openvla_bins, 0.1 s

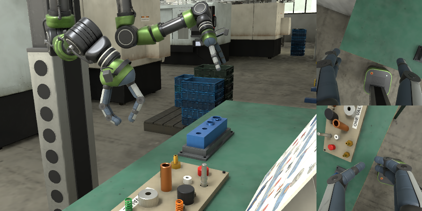R -87 33 837, 15 98 10, -98 14 11, 21, tips 0 -18 143, 12 20 145, -12 20 145. L 259 -175 1357, 40 90 18, -27 30 -92, 126, tips 0 75 145, 12 -74 147, -12 -74 147. Base. Camera 397, -3 -96 -26

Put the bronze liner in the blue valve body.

128 128 128 128 128 128 65 128 128 128 128 128 128 128 128 128 128 128 128 128 128 128 255 128 128 128 128 128 128 128 128 128 128 128 128
